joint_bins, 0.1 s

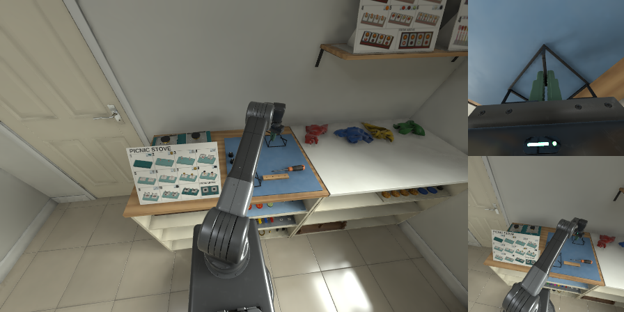R joints 24 79 26 0 75 22, 719 -366 59, 0 0 -100, 72 69 0, 4. Torso joints 536. Base. Head -6 46. Camera -87 -11 759, 69 -7 -72, -11 -99 0

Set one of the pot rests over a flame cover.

128 125 129 128 130 128 0 128 128 128 128 128 128
